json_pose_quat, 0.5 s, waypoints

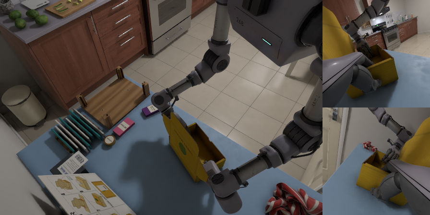R 246 -80 24, -29 24 -93, -7 96 27, 6, tips 16 36 124, 21 57 124, 5 57 124, -12 57 121, -34 73 109. L 230 141 33, -28 -29 -91, -13 96 -26, 4, tips 15 -38 124, 21 -57 125, 5 -56 124, -12 -56 122, -32 -64 109. Base. Camera 545 431 963, -21 -60 -78, -92 40 -6
{"right": {"position": [0.246, -0.080, 0.024], "rotation": [0.138, 0.054, -0.981, -0.129], "gripper": 0.006, "thumb": [0.016, 0.036, 0.124], "index": [0.021, 0.057, 0.124], "middle": [0.005, 0.057, 0.124], "ring": [-0.012, 0.057, 0.121], "little": [-0.034, 0.073, 0.109]}, "left": {"position": [0.230, 0.141, 0.033], "rotation": [0.151, 0.042, -0.977, 0.142], "gripper": 0.004, "thumb": [0.015, -0.038, 0.124], "index": [0.021, -0.057, 0.125], "middle": [0.005, -0.056, 0.124], "ring": [-0.012, -0.056, 0.122], "little": [-0.032, -0.064, 0.109]}, "base": [0.000, 0.000, 0.000]}

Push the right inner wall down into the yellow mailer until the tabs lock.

{"right": {"position": [0.241, -0.082, 0.023], "rotation": [0.163, 0.036, -0.976, -0.136], "gripper": 0.008, "thumb": [0.017, 0.035, 0.124], "index": [0.021, 0.058, 0.124], "middle": [0.005, 0.058, 0.124], "ring": [-0.012, 0.057, 0.122], "little": [-0.034, 0.076, 0.109]}, "left": {"position": [0.229, 0.139, 0.034], "rotation": [0.152, 0.050, -0.976, 0.148], "gripper": 0.006, "thumb": [0.015, -0.037, 0.124], "index": [0.021, -0.058, 0.125], "middle": [0.005, -0.058, 0.124], "ring": [-0.012, -0.057, 0.122]}}
